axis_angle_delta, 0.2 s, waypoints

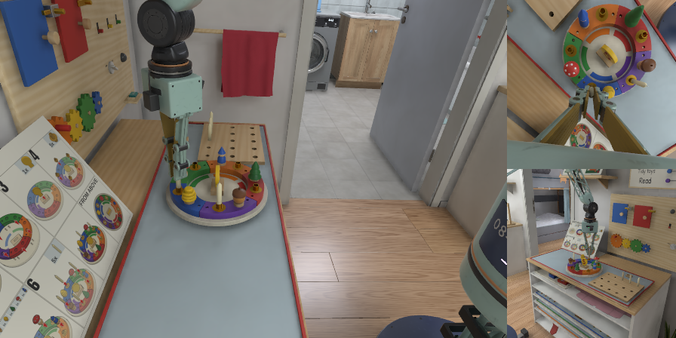R 797 -273 114, 0 0 -100, -64 77 0, 10. Base. Camera 669 435 557, -7 -85 -52, -100 5 6

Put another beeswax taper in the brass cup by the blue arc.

position: 0.0 0.0 -0.5; rotation: -0.89 0.46 -0.05 0.3; gripper: 0.6
base: -0.1 0.0 0.0
